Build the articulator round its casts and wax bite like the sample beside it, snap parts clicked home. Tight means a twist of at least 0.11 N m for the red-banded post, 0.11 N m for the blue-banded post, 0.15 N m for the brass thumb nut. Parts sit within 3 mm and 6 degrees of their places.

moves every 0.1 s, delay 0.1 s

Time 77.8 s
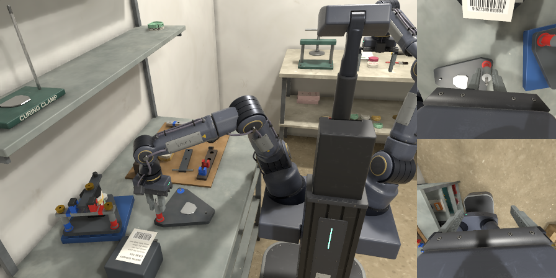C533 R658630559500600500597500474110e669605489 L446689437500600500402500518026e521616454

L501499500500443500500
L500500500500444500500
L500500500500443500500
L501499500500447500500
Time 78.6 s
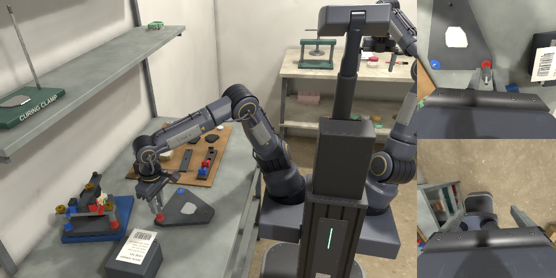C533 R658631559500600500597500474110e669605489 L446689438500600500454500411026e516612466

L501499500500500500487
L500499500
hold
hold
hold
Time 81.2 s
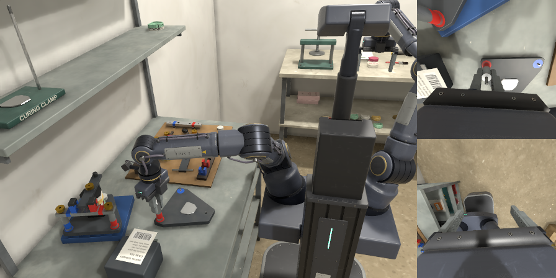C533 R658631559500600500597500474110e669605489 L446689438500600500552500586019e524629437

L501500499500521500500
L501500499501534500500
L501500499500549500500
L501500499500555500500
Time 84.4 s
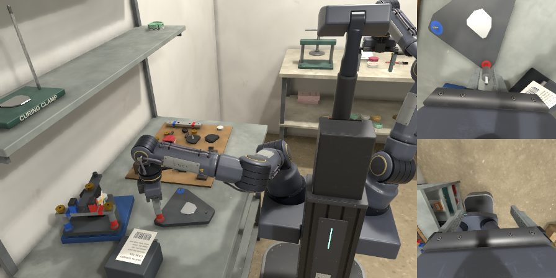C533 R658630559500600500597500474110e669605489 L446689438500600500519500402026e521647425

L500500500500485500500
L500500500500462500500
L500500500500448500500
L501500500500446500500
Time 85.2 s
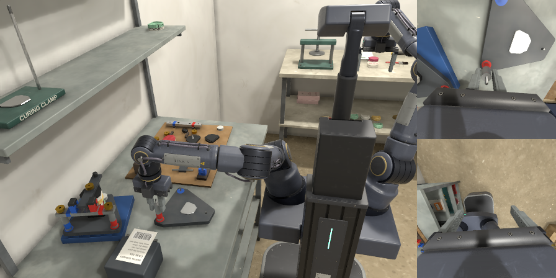C533 R658630559500600500597500474110e669605489 L446690438500600500598500482026e523640429

L501499500500445500500
L501499500500445500500
L500499500500445500500
L500500500500445500500e501488510
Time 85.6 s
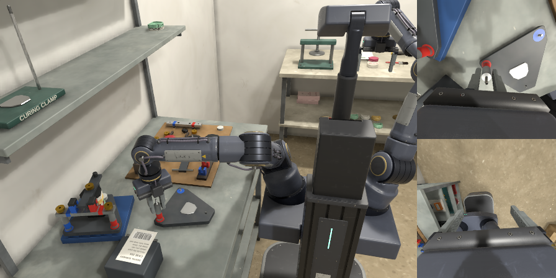C533 R658630559500600500597500474110e669605489 L446690438500600500580500560026e524633433

L500500500500444500500
L501499500500446500500
L501499501500446500500
L501499501500445500500
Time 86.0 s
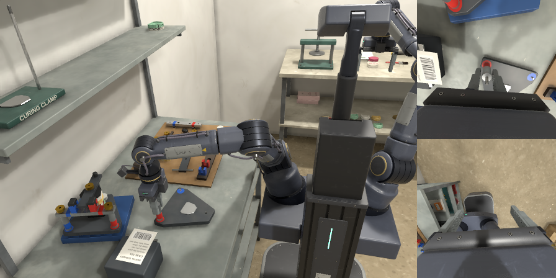C533 R658630559500600500597500474110e669605489 L446690437500600500510500600026e524627439

L500499500500445500500
L500499499500444500500
L500500500500445500500
L501500500500445500500
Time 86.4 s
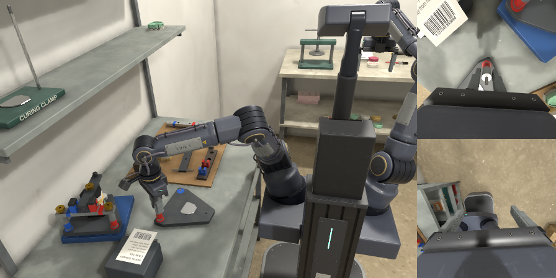C533 R658631559500600500597500474110e669605489 L446690438500600500434500575026e522620447

L501499500500444500500
L501499500500445500500
L500499500500444500500
L500500500500445500500
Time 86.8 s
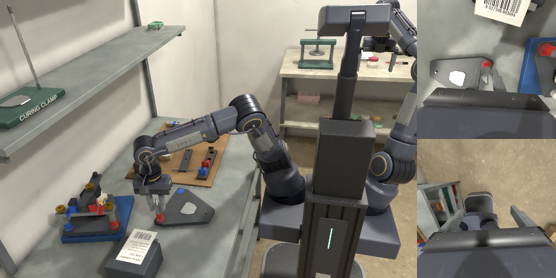C533 R658631559500600500597500474110e669605489 L446690438500600500400500501026e520616455

L500499500500459501500
L501499500500481500500
L501500500500496500500
hold
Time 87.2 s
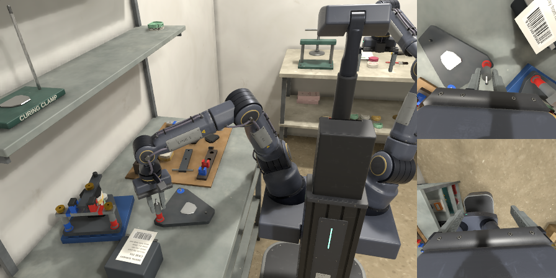C533 R658631559500600500597500474110e669605489 L446689438500600500411500455026e518613460

L501499499500501500487
L501499499
L501499500500500500500
hold
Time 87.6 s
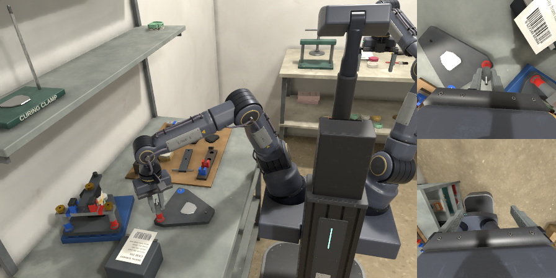C533 R658630559500600500597500474110e669605489 L446690438500600500411500455019e519613460

hold
L501500500500515500492
L501500500500537500500
L501500500500551500500
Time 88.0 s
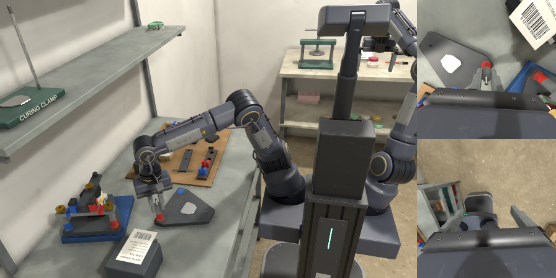C533 R658630559500600500597500474110e669605489 L446690438500600500404500471019e519614460

L501500500500555500500
L501500500500557500500
L501500500500556500500
L501500500500556500500
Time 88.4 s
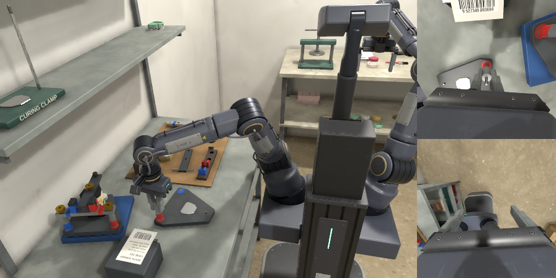C533 R658630559500600500597500474110e669605489 L446690438500600500413500550019e521617452

L501500500500556500500e505514478
L501500500500557500500
L501500500500556500500
L501500500501555500500
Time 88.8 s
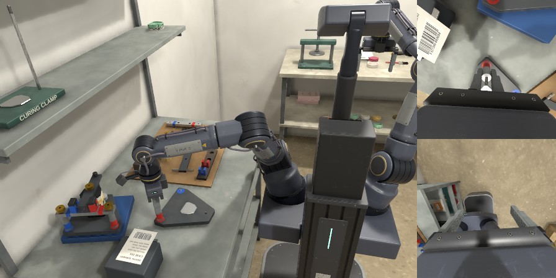C533 R658630559500600500597500474110e669605489 L446690438500600500480500598019e523623443

L501500500501556500500
L501500500500555500500
L501500500500556500500
L501500500501546500500
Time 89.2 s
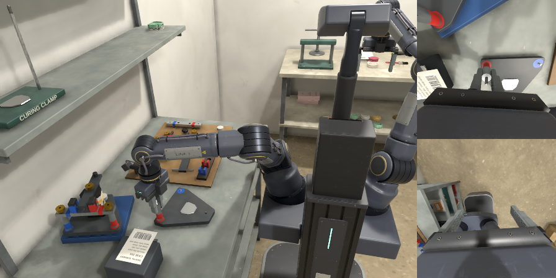C533 R658630559500600500597500474110e669605489 L446690438500600500558500581019e524629437

L501500499501532500500
L501500499500522500500
L501500499500519500500
L501500499500518500500e500508494
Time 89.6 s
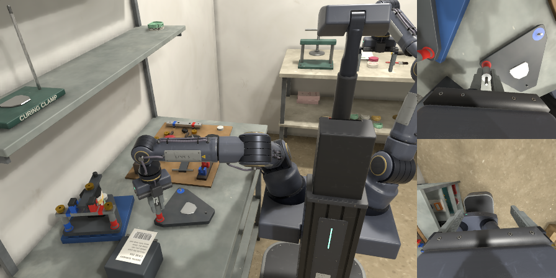C533 R658631559500600500597500474110e669605489 L446690438500600500589500546019e524633433

L501500499500518500500
L501500499500528500500
L501500499500543500500
L501500499500552500500
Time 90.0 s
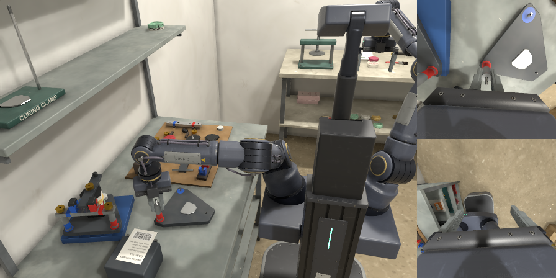C533 R658631559500600500597500474110e669605489 L446690438500600500600500509019e523636431

L501500499500555500500
L501500499500556500500
L501500499500555500500e496517491
L501500499500556500500
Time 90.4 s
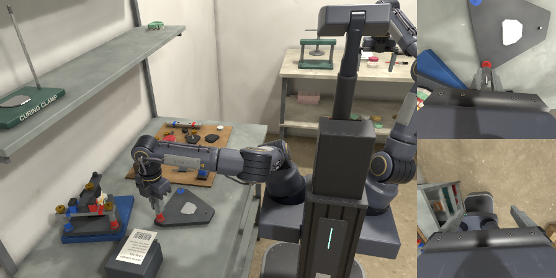C533 R658631559500600500597500474110e669605489 L446690438500600500574500433019e523642427

L500500499500555500500
L500500500500542500500
L500500500500519500500
hold
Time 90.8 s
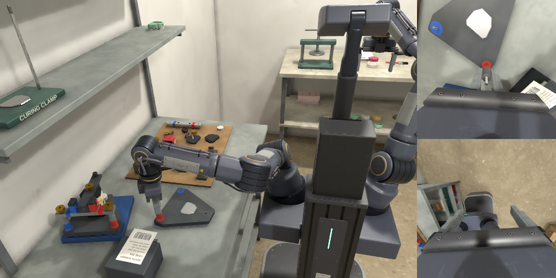C533 R658631559500600500597500474110e669605489 L446690438500600500516500401019e521648425

hold
L500500500500500500510
L500500500500500500507
hold
hold
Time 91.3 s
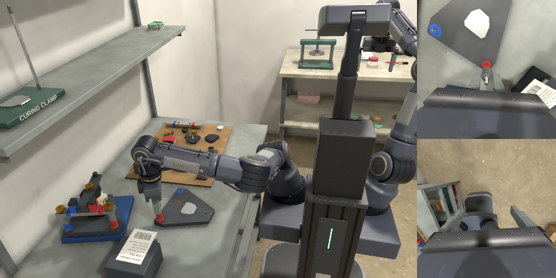C533 R658631559500600500597500474110e669605489 L446690438500600500515500401028e521648424

L501499500500494500500
L501499500500473500500
L501499500500452500500
L500499500500442500500e503489505
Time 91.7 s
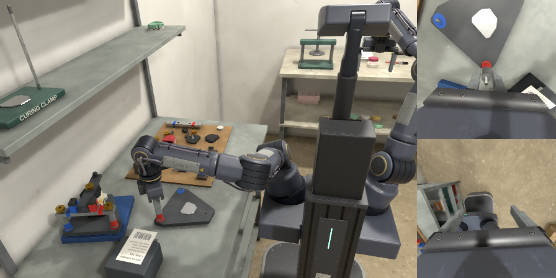C533 R658630559500600500597500474110e669605489 L446690438500600500541500409026e521646425

L500500500500441500500
L500500500500440500500
L501499500500441500500
L501499500500441500500
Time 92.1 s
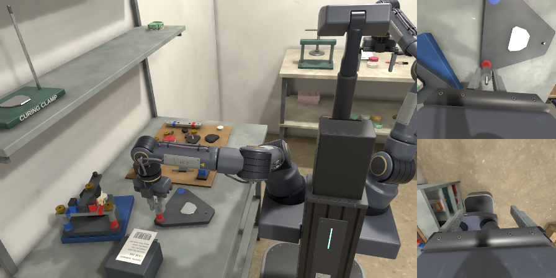C533 R658630559500600500597500474110e669605489 L446690438500600500597500474026e523641428

L501499500500441500500
L501499500500440500500
L500499500500440500500e502486511
L500499500500440500500
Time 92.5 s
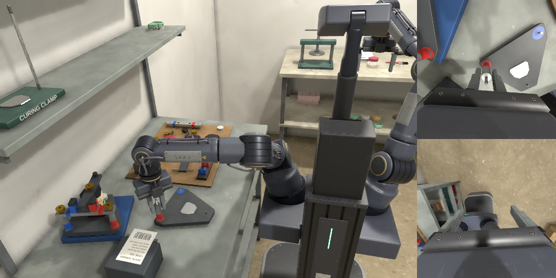C533 R658630559500600500597500474110e669605489 L446690438500600500582500558026e524633433

L500499500500440500500
L501499500500440500500
L501500500500440500500
L501500500500440500500
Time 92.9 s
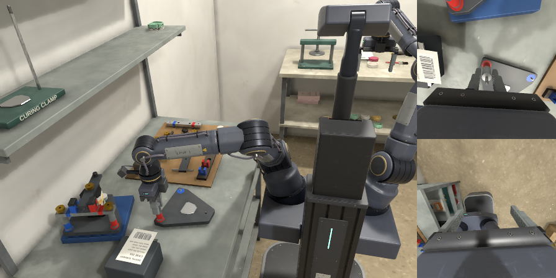C533 R658630559500600500597500474110e669605489 L446690438500600500506500600026e524626439

L500499500500442500500
L500499500500441500500
L500499500500441500500
L501500500500441500500
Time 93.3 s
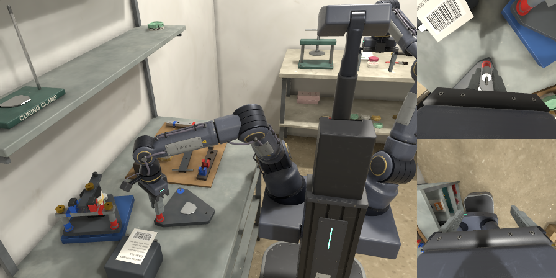C533 R658631559500600500597500474110e669605489 L446690438500600500426500568026e522620447

L501500500500440500500
L500499500500440500500
L500499500500446500500
L501499500500468501500
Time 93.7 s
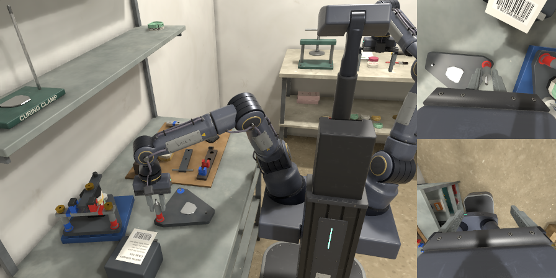C533 R658631559500600500597500474110e669605489 L446690438500600500401500486026e520615456

L501500500500489500500
hold
hold
hold
